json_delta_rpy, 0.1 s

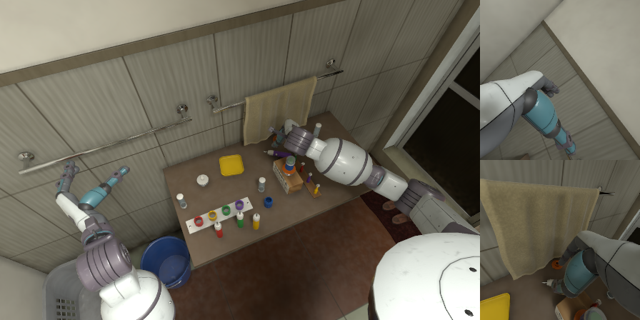R 802 -229 181, 36 22 -91, 61 -79 5, 23, tips 21 28 153, 23 89 155, 9 54 93. L 680 406 524, 85 -52 -10, -52 -86 3, 119, tips 21 13 152, 30 -130 154, 6 -130 154. Base. Camera 176 224 1106, 53 -23 -82, -42 -91 -2

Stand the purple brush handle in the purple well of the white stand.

{"right": {"position": {"x": 5.9, "y": -0.5, "z": -7.8}, "rotation": {"roll": -2.7, "pitch": 2.3, "yaw": 1.0}, "grip": 0.19}}
